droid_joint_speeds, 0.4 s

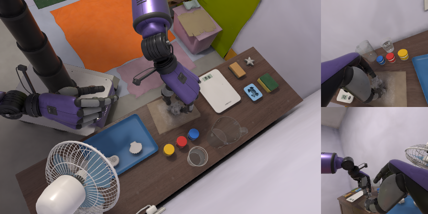R joints -38 15 -3 121 -10 10 71, 519 -278 192, 67 64 -37, 73 -47 50, 51, tips 26 29 218, 26 135 219, 11 76 129, -17 70 115, -37 69 104. L joints 65 -5 -93 59 33 -57 66, 815 -199 70, -1 1 -100, -96 28 1, 27, tips 26 -46 217, 26 -121 219, 11 -78 110, -18 -75 98, -39 -73 89. Torso joints 676. Camera 741 -639 988, 1 41 -91, 97 21 10

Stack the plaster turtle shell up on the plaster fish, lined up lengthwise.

[0.00, 0.00, 0.00, 0.00, 0.00, 0.00, 0.00, 0.70, 0.000, 0.000, 0.000, 0.000, 0.000, 0.000, 0.000, 0.000, 0.000, 0.000, 0.000, 0.000, 0.000, 0.000, 0.000, -0.07, -0.04, -0.01, -0.12, -0.05, 0.08, -0.02, 0.93, 0.000, 0.000, 0.000, 0.000, 0.000, 0.000, 0.000, 0.000, 0.000, 0.000, 0.000, 0.000, 0.000, 0.000, 0.000, -0.002]
